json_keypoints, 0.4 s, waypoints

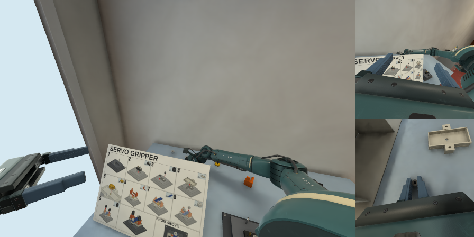R 533 -281 817, 31 64 -71, 90 -44 0, 14. L 400 49 1164, 9 -99 -7, -99 -9 12, 110. Base. Camera 111 -44 1360, 81 -44 -39, -48 -88 0
{"right": {"points": [495.6, -357.7, 901.5, 517.3, -273.9, 816.6, 548.3, -288.9, 816.7]}, "left": {"points": [389.6, 168.4, 1172.5, 335.6, 43.1, 1171.9, 464.1, 55.2, 1156.4]}, "base": [0.0, 0.0, 0.000]}

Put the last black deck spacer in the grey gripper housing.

{"right": {"points": [495.6, -357.5, 910.9, 523.8, -276.9, 826.0, 541.8, -285.6, 826.0]}, "base": [-0.1, -0.1, 0.000]}
